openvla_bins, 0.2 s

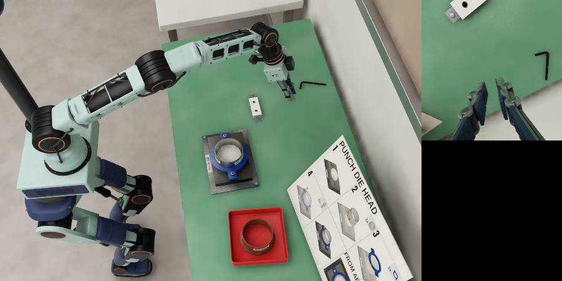R 271 -160 1640, 40 53 74, 19 -84 50, 19. Base. Camera 1446, -8 -53 -85

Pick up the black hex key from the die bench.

128 128 128 128 128 128 34 143 149 128
